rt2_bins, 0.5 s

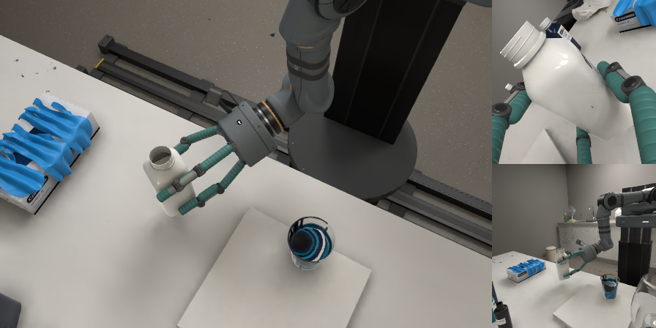R 647 -200 117, 83 -49 -28, -51 -86 -1, 86. Camera 874 93 835, -41 -24 -88, -47 88 -2

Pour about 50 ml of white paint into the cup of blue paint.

0 128 128 149 128 128 128 92
